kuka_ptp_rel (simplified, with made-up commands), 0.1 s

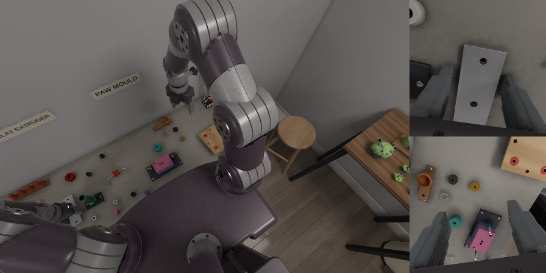R joints 1 18 28 102 1 33 -124, 423 -191 262, 0 0 -100, -84 -54 0, 70. L joints 43 64 23 86 -1 7 -38, 334 444 12, 0 0 -100, -8 100 0, 59. Torso joints 834. Base. Camera -5 -32 889, 37 -23 -90, -53 -85 0

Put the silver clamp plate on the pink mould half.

L: PTP_REL {A1 -0.02, A2 -0.01, A3 0.02, A4 0.01, A5 -0.06, A6 0.00, A7 0.09}
L: GRIP(29.0)
